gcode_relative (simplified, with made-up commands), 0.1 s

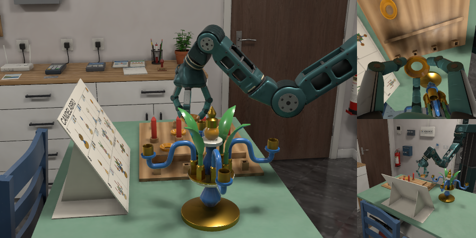R 586 194 185, 0 2 -100, -99 14 1, 50, tips 0 -33 152, 29 17 151, -29 17 152. Base. Camera -14 1181 571, 51 -79 -32, -84 -54 -1

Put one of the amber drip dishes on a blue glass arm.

G91 G1 X-12.7 Y10.8 Z12.2 A0.2 B0.4 C2.6 S35.2
